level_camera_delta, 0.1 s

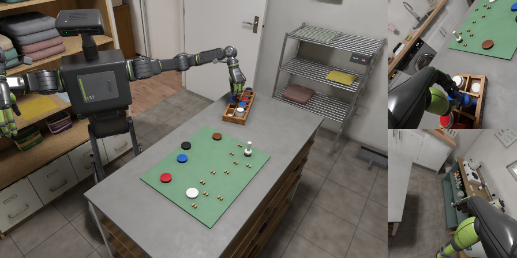R -594 527 703, 0 100 0, 34 0 -94, 96, tips 15 -12 123, 21 106 124, 4 106 125, -13 107 122, -28 104 102. L 227 767 1305, 0 100 0, -37 1 93, 9, tips 15 -34 124, 24 -60 125, 6 -58 125, -10 -43 56, -22 -42 51. Base. Camera 908, 0 62 78, 100 0 0

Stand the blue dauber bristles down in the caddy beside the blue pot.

R500500500500500500500 L502509507500500501491t501488496i499506498m500506497r500500500l500500500 B500500500
